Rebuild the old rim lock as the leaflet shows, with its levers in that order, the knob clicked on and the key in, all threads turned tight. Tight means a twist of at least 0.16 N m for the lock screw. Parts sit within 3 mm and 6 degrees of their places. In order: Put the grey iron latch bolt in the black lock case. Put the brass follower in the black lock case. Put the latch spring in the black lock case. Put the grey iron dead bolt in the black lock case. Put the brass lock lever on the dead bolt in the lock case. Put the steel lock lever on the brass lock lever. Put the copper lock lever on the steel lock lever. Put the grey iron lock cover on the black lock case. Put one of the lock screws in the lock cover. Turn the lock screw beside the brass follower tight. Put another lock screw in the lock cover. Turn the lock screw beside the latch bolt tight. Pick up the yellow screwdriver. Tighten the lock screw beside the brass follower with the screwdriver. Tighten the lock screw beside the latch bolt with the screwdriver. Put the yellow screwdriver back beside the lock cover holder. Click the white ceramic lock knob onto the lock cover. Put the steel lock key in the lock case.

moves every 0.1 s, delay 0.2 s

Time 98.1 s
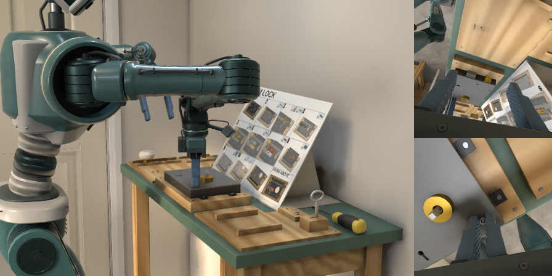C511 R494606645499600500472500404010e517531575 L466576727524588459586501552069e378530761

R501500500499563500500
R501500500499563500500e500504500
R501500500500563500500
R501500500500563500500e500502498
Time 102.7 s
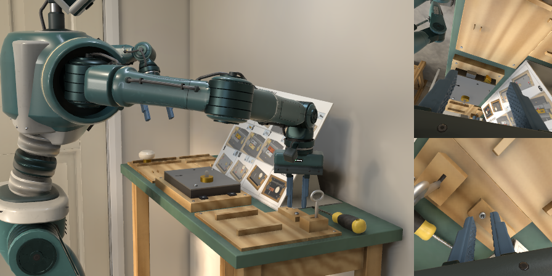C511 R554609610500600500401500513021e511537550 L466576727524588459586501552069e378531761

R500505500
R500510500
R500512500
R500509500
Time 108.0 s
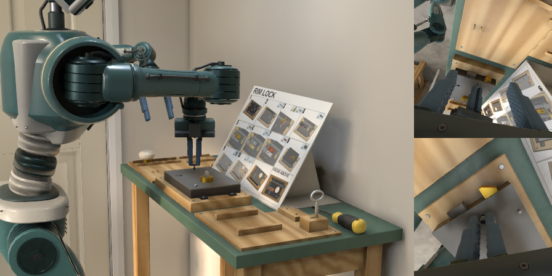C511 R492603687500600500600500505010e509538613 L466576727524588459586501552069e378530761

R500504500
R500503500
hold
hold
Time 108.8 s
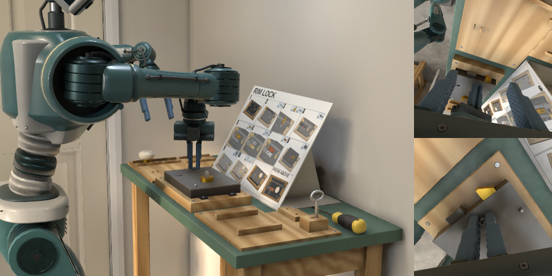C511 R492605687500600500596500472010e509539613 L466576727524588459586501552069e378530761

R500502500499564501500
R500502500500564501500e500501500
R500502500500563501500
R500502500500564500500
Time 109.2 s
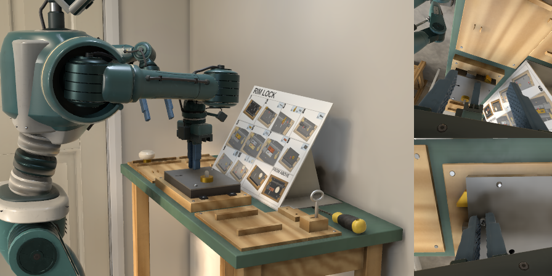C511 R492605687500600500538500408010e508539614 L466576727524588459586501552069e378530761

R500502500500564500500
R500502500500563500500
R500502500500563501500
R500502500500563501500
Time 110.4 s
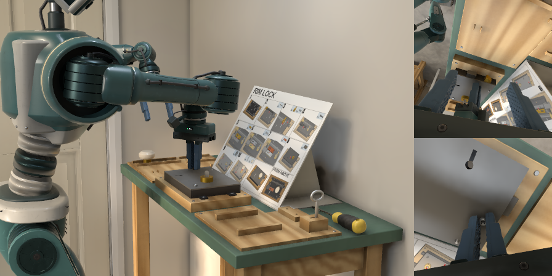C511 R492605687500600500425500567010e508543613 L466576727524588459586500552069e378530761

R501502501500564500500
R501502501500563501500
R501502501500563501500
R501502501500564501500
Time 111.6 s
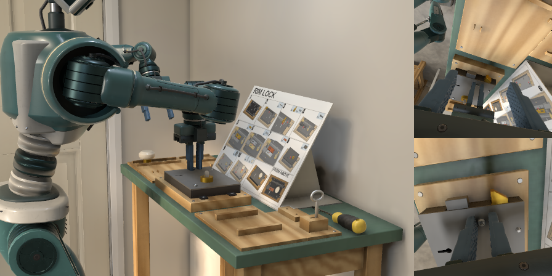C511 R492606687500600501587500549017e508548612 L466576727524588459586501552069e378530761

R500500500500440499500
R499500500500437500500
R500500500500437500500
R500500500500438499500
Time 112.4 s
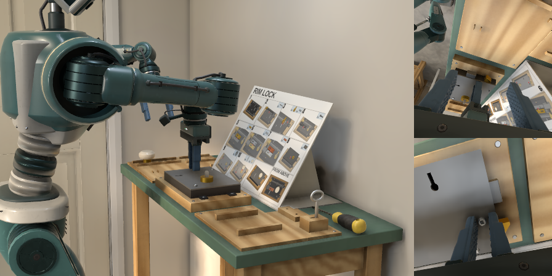C511 R492606687500600500434500575017e508543613 L466576727524588459586501552069e378530761

R500500500500437499500
R500499500500437500500
R500500500500438500500
R500500500501438500500
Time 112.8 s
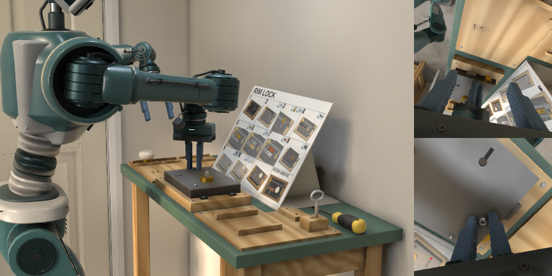C511 R492606687500600499400500506017e508541614 L466576727524588459586501552069e378530761

R500500500501437500500
R500500500500437500500
R500500500500437499500
R500500500500438499500
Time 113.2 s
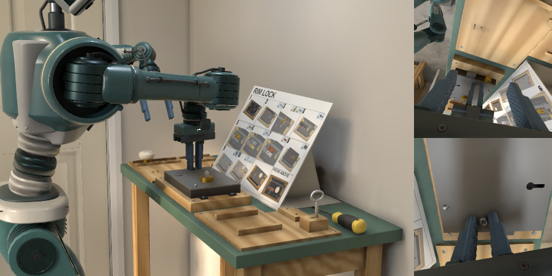C511 R492606687500600500433500426017e508540614 L466576727524588459586501552069e378530761

R500500500500437500500
R500500500500437500500
R500500500501437500500
R500500500501437500500
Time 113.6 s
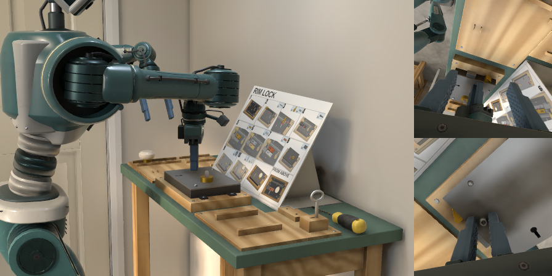C511 R492606687500600500516500401017e508539614 L466576727524588459586501552069e378530761

R500500500500437500500
R500500500500437499500
R500500500500438499500
R500499500500441499500
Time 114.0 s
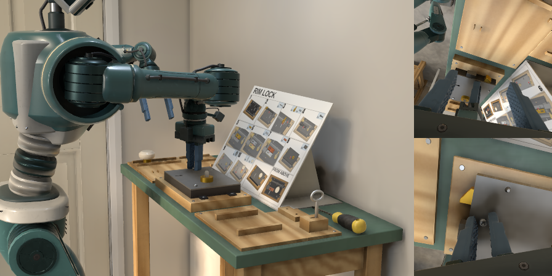C511 R492606687500600500587500451017e508538614 L466576727524588459586501552069e378530761

R500499500500462500500
hold
hold
hold
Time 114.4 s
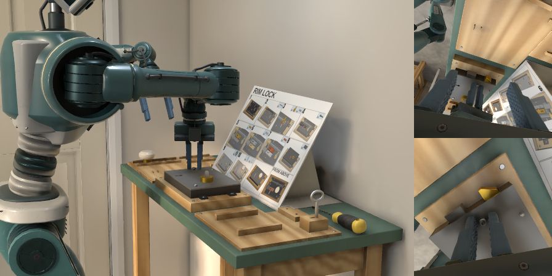C511 R492605687500600500600500505017e508538614 L466576727524588459586501552069e378530761

R500501500500500500483
hold
R500500500
hold
R500500500500514500500
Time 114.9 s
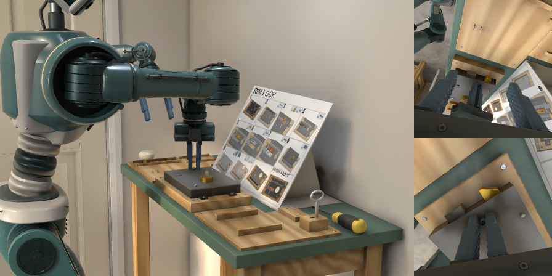C511 R492606687500600500600500506010e508538614 L466576727524588459586501552069e378530761

R500500500500538500500
R500500500500555500500
R500500500500561500500
R500500500500562501500
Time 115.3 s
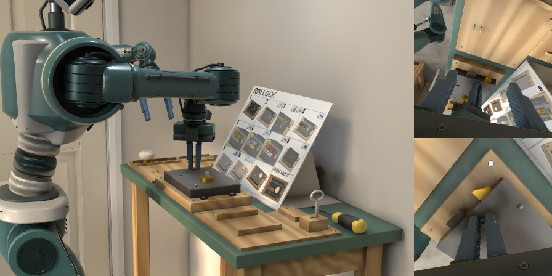C511 R492606687500600500592500461010e508538614 L466576727524588459586501552069e378530761

R500500500500563501500
R500500500500564501500
R500500500500562500500
R500500500500563501500
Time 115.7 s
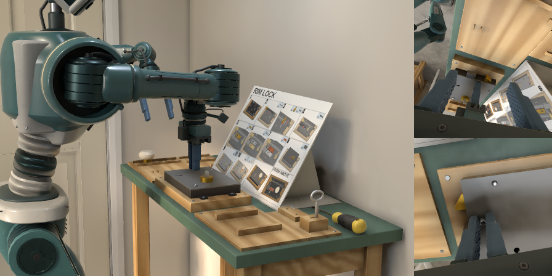C511 R492606687500600500527500404010e508539613 L466576727524588459586501552069e378530761

R500500501500563501500
R500500501499563501500
R500500501499563500500
R500500501500563500500
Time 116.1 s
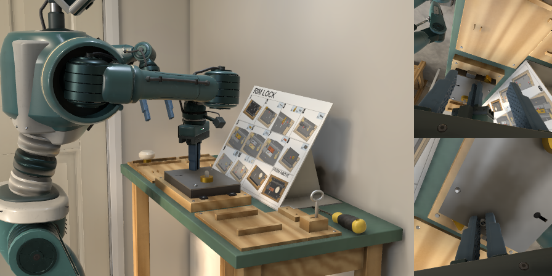C511 R492606687500600500442500419010e508540613 L466576727524588459586501552069e378530761

R500500501500563500500
R500500501500563500500
R500500501500563500500
R500500501500563500500
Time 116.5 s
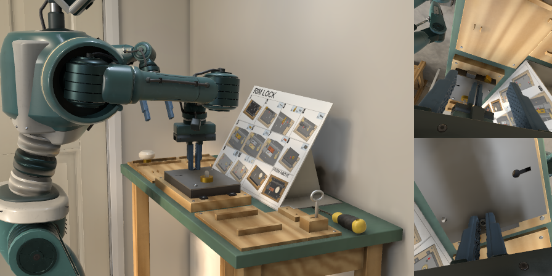C511 R492606687500600499400500494010e508541613 L466576727524588459586501552069e378530761

R501500501500563500500
R501500501500563500500
R501500501500564500500
R501500501500563500500
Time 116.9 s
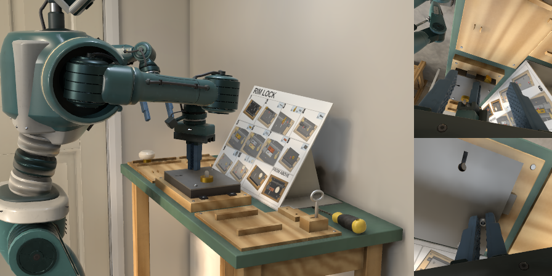C511 R492606687500600499434500575010e508543613 L466576727524588459586501552069e378530761

R501500501500563500500
R501500501500563500500
R501500501500563500500
R501500501500563500500
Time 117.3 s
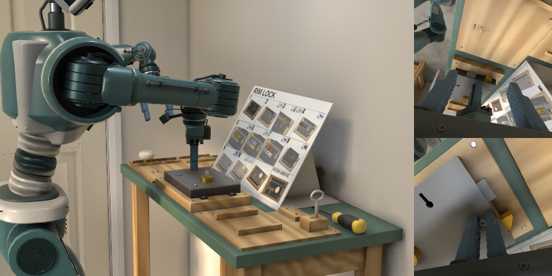C511 R492606687500600500517500598010e508545613 L466576727524588459586501552069e378530761

R502500501500563500500
R501500501500549500510
R501500500500526500507
hold
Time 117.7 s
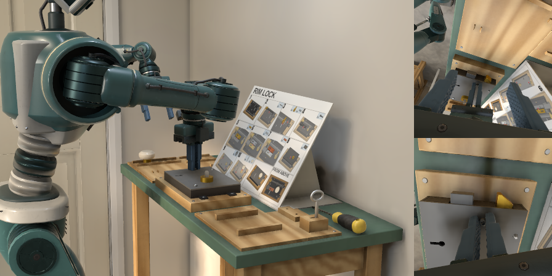C511 R492606687500600500585500553010e508547613 L466576727524588459586501552069e378530761

R501500500
R500500500500486500500
R500500500500463500500
R500500500500444500500
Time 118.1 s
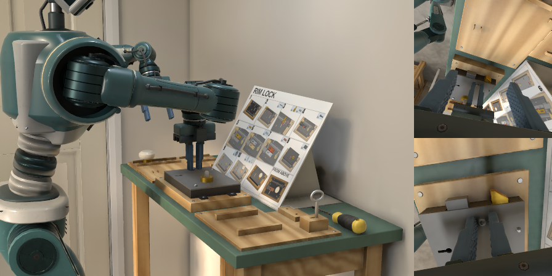C511 R492606687500600500585500553017e508547613 L466576727524588459586501552069e378530761

R500500500500438500500
R500500500501437500500
R500500500501437500500
R500500500500437499500
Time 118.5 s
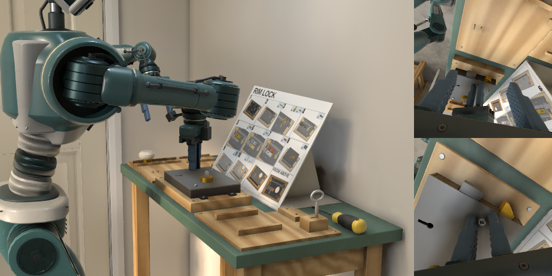C511 R492606687499600500506500600017e508545613 L466576727524588459586501552069e378530761

R500500500500438499500
R499500500501437500500
R500500500501437500500
R500499500500437499500
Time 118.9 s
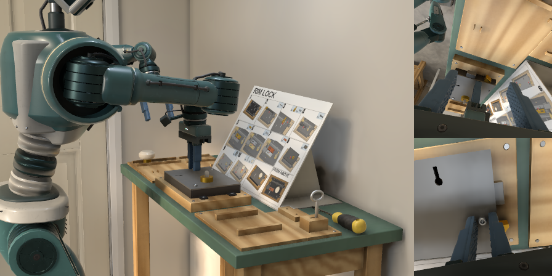C511 R492606687500600500434500575017e508543613 L466576727524588459586501552069e378530761

R500499500500438499500
R500500500500438500500
R500500500500437500500
R500500500501437500500
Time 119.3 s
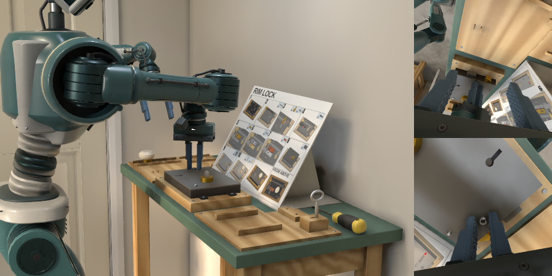C511 R492606687500600499400500495017e508541614 L466576727524588459586501552069e378530761

R500500500501437500500
R500500500500437500500
R500500500500437499500
R500500500501437499500
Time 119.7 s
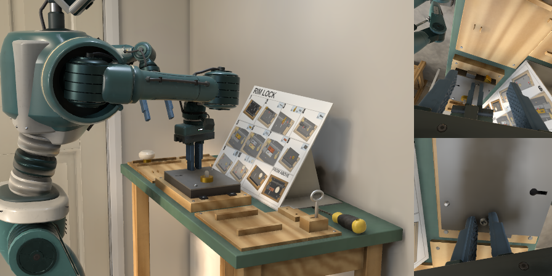C511 R492606687500600500442500419017e508540614 L466576727524588459586501552069e378530761

R500500500501438500500
R500500500500437500500
R500500500500437499500
R500500500500437499500
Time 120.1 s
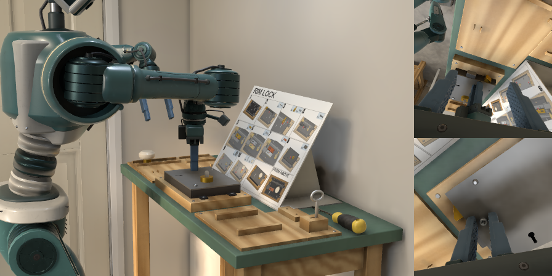C511 R492606687500600500527500404017e508539614 L466576727524588459586501552069e378530761

R500499500500438500500
R500499500500437500500
R500500500500437500500
R500500500500450499500
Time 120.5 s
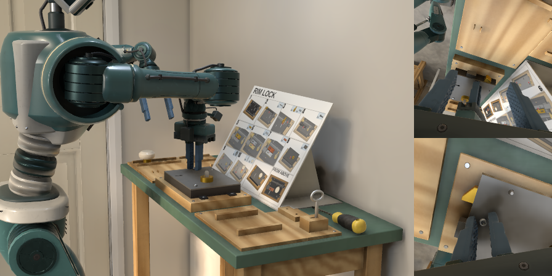C511 R492606687500600500592500461017e508538614 L466576727524588459586501552069e378530761

R500500500500475500500
hold
R500500500500500500500
hold
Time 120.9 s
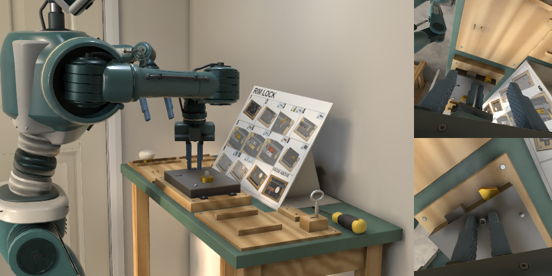C511 R492606687500600500600500506017e508538614 L466576727524588459586501552069e378530761

R500500500500500500483
hold
hold
hold
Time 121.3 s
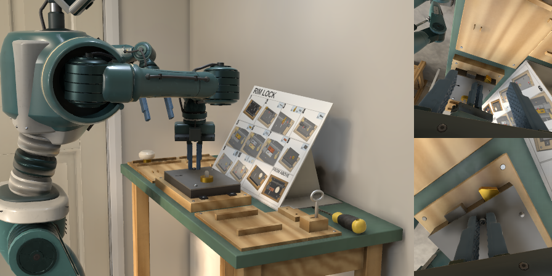C511 R492606687500600500600500506010e508538614 L466576727524588459586501552069e378530761

R500500500500514500500
R500500500500538500500
R500500500500555500500
R500500500500562500500
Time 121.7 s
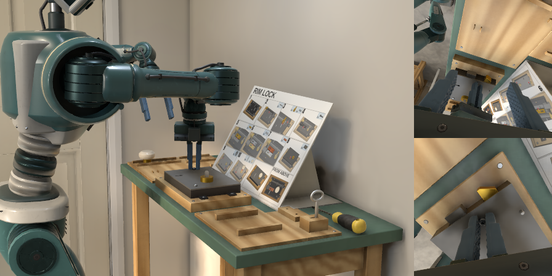C511 R492606687500600500598500482010e508538614 L466576727524588459586501552069e378530761

R500500500500563500500
R500500500500563501500
R500501500500563501500
R500501500500563501500
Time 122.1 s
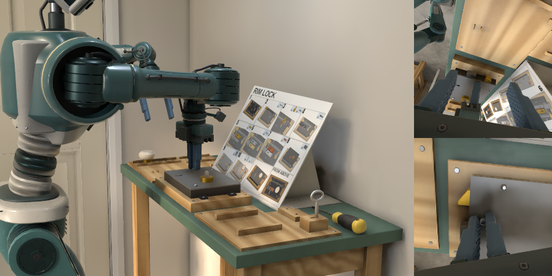C511 R492606687501600500548500412010e508539613 L466576727524588459586501552069e378530761

R500501500500563501500
R500501501499563501500
R500501501499562500500
R500501501500563500500
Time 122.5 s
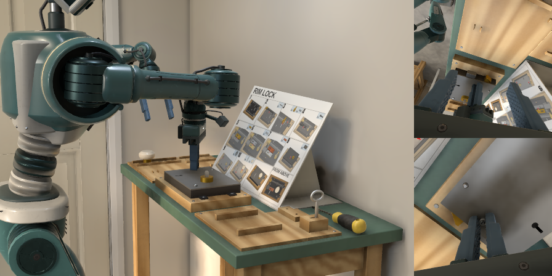C511 R492606687500600500462500408010e508540613 L466576727524588459586501552069e378530761

R500500501500563500500
R500500501500563500500
R500500501500562500500
R500500501501562500500
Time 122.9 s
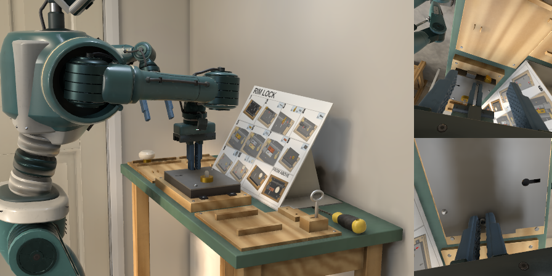C511 R492606687500600499404500473010e508541614 L466576727524588459586501552069e378531761

R500501501500563500500
R501501501500563500500
R501501501500563500500
R501501501500563500500
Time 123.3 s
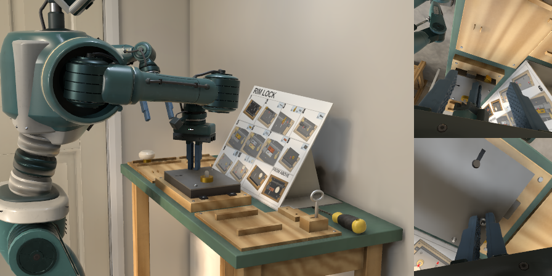C511 R492606687500600499418500558010e508542613 L466576727524588459586500552069e378530761

R501501501500563500500
R501501501500564500500
R501501501500563500500
R501501501500563500500
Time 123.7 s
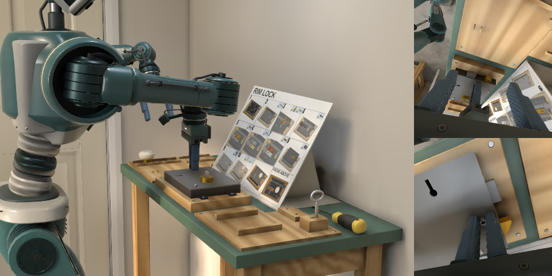C511 R492606687500600500506500600010e508544613 L466576727524588459586501552069e378530761

R501501501500563501500
R502501501500563501500
R501500501500549500510
R501500500500526500507
